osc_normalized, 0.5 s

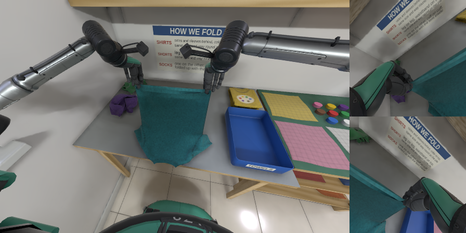R 532 -51 276, 1 0 -100, 100 0 1, 0, tips 13 40 125, 21 53 126, 3 51 126, -12 47 122, -27 48 110. L 531 235 276, 0 -1 -100, -100 -1 0, 0, tips 16 -40 125, 21 -53 126, 5 -50 125, -12 -47 122, -27 -49 110. Base. Head 9 43. Camera 119 13 555, 66 11 -74, 15 -99 -1

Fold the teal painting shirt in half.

[0.272, 0.007, -0.250, 0.000, 0.000, 0.000, 1.00, 0.000, 0.000, 0.000, 0.000, 0.000, 0.000, 0.000, 0.000, 0.000, 0.000, 0.000, 0.000, 0.000, 0.000, 0.000, 0.274, -0.004, -0.251, 0.000, 0.000, 0.000, 1.00, 0.000, 0.000, 0.000, 0.000, 0.000, 0.000, 0.000, 0.000, 0.000, 0.000, 0.000, 0.000, 0.000, 0.000, 0.000, 0.000, 0.000, 0.000, 0.000, 0.000]
